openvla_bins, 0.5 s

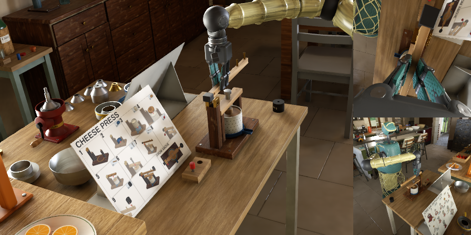R 155 -124 1576, 10 87 48, -86 -16 48, 16. Camera 1681, -11 -87 -48

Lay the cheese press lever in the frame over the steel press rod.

128 134 131 127 128 127 15
